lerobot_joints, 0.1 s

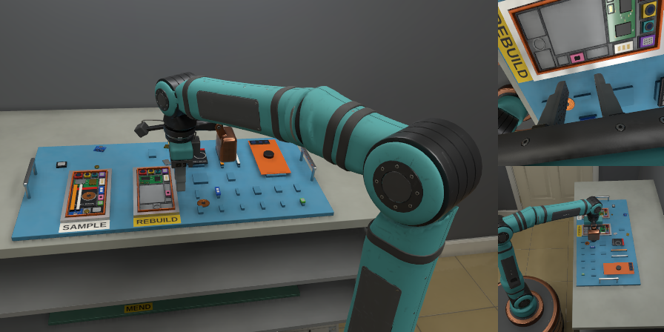R joints -34 -3 109 0 74 120, 522 314 55, 0 0 -100, 100 7 0, 37. Camera -384 334 710, 82 -17 -55, -15 -99 8
{"j1.pos": -34.3, "j2.pos": -2.9, "j3.pos": 108.6, "j4.pos": 0.0, "j5.pos": 74.2, "j6.pos": 120.2, "grip.pos": 33}

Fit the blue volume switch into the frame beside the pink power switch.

{"j1.pos": -29.3, "j2.pos": -5.7, "j3.pos": 111.3, "j4.pos": -0.1, "j5.pos": 74.4, "j6.pos": 115.4, "grip.pos": 33}
